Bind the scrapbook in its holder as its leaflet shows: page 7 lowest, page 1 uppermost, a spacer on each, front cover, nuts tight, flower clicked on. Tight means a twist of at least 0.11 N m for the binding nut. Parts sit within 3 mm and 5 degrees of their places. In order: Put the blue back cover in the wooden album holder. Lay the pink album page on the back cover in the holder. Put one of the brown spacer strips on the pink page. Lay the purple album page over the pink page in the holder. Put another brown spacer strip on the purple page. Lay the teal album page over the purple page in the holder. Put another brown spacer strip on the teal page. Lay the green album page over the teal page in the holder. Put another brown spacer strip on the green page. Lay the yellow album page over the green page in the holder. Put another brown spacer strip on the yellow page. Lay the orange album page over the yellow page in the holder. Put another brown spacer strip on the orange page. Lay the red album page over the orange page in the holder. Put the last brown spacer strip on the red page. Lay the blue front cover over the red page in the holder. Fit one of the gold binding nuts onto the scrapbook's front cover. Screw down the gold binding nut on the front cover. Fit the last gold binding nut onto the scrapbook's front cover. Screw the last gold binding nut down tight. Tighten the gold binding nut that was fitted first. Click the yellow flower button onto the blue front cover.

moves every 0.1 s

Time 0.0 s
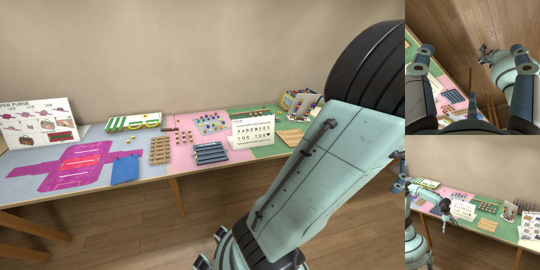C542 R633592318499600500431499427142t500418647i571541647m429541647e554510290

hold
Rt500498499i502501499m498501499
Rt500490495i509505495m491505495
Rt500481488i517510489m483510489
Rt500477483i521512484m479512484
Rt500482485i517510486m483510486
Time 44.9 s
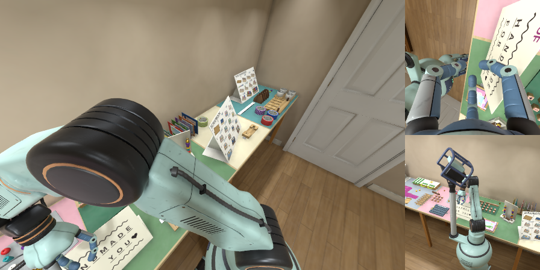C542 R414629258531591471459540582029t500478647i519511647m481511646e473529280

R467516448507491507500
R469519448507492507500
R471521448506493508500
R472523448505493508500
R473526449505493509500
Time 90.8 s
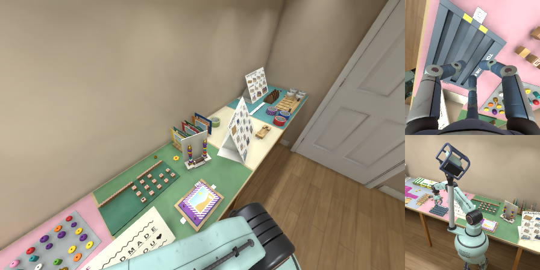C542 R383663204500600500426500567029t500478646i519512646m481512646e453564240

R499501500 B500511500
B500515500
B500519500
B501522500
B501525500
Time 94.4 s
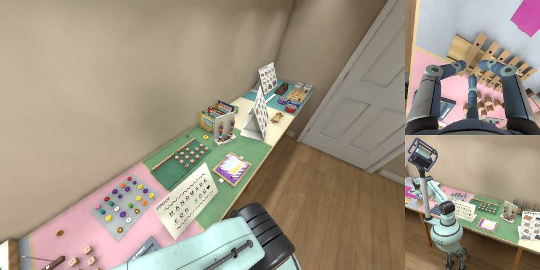C542 R383667204500600500426500568029t500478646i519512646m481512646e452566240

R502514499
R502511500
R501505501
R500502501
hold
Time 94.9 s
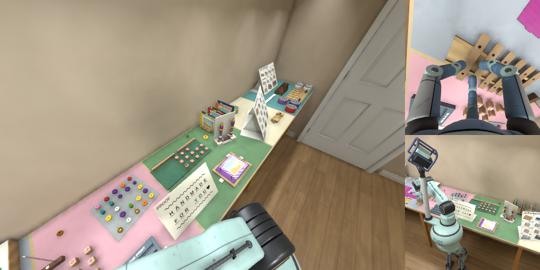C542 R383671204500600500426500567029t500478646i519512646m481512646e452568239

hold
R500505499
R501509499
R501512500
R500512500
R500511500
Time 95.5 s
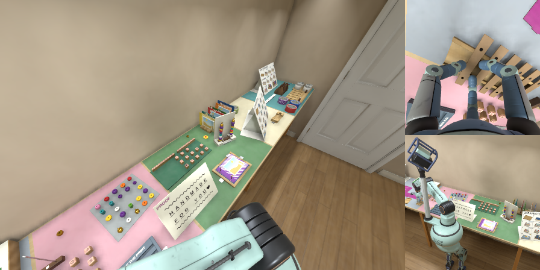C542 R383676204500600500426500567029t500478646i519512646m481512646e451571239

R500509500
R500507500
R500505500
R500504500
Ri502500501
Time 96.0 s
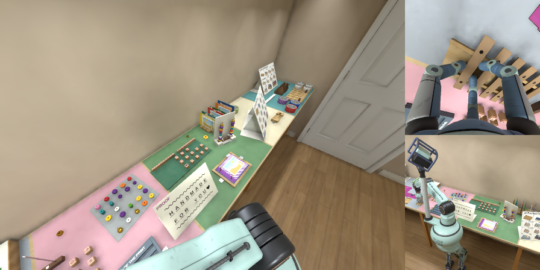C542 R383679204500600500426500567028t500477646i518512646m482512646e450572238

R500502500m498499501
Ri503499501
Rt500499500i499497501m502498501
Ri498497501
Rm498500500
Rt500503499i500499499m501499499
hold
Ri500499499m501498499
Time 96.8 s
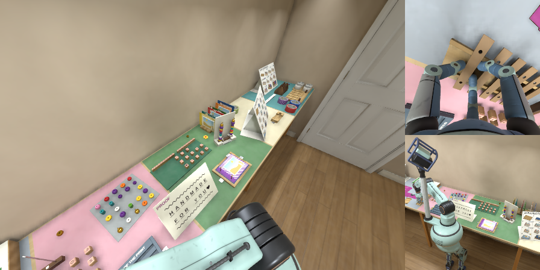C542 R383679204500600500426500567025t500476646i516510646m483511646e450573238

R500500500m501498500
R500496500
R500490501
R501481505500500499500
R503475513500501498500
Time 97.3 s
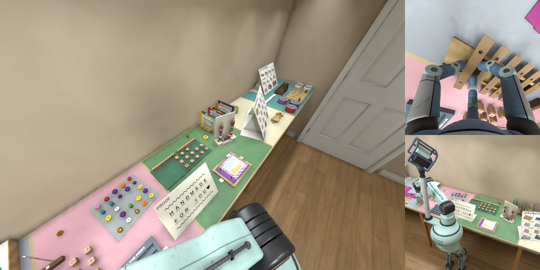C542 R384675205500600500426500567025t500477646i516510646m484510646e451570239

R507474528500504496500
R512477543500507494500
R515479553500508493500
R516480558500509493500
R516482561499509493500
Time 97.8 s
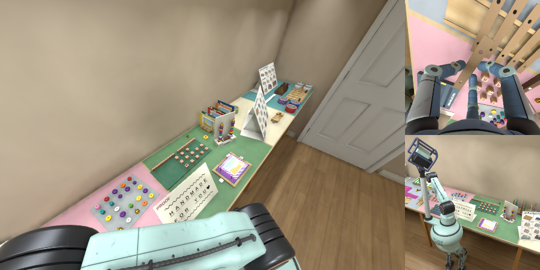C542 R390662228509600499435507576025t500477646i516510646m484510646e454554253

R516485561498510494500
R516487562499510495500
R516488562499511496500
R516489562499511497500
R517490562498511498500m500497500
